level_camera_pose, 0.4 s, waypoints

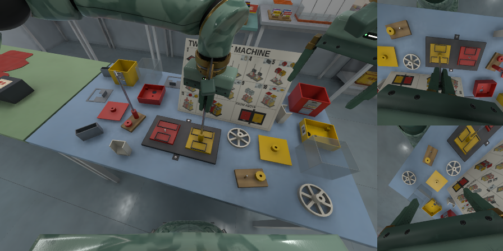R 289 193 243, 0 100 -1, -67 0 75, 110. L 48 284 274, 0 100 0, -92 -1 40, 8. Base. Head 0 54. Camera 496, 0 81 59, 100 0 0
R572548311500600499433500575110 L512571318500600500408499540008 B500500500 E500500

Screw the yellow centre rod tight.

R573548311499600499433500575110 L513571319499600500414499551000
